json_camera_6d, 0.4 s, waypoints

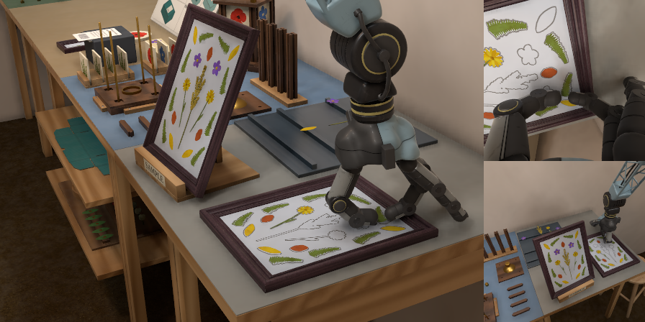R 212 90 1056, 15 88 44, 98 -21 7, 11, tips 0 -17 157, 30 110 168, 0 17 159, -30 111 168. Camera 560, -4 -90 -44
{"arm": {"position": [0.212, 0.090, 1.056], "rotation": [-0.150, -0.423, 0.893, 0.976, -0.205, 0.067], "gripper": 0.011, "thumb": [0.000, -0.017, 0.157], "index": [0.030, 0.110, 0.168], "middle": [0.000, 0.017, 0.159], "ring": [-0.030, 0.111, 0.168]}}

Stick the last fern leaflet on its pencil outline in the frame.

{"arm": {"position": [0.214, 0.092, 1.057], "rotation": [-0.151, -0.423, 0.893, 0.976, -0.206, 0.068], "gripper": 0.008, "thumb": [0.000, -0.017, 0.157], "index": [0.030, 0.111, 0.168], "middle": [0.000, 0.017, 0.159], "ring": [-0.030, 0.111, 0.168]}}
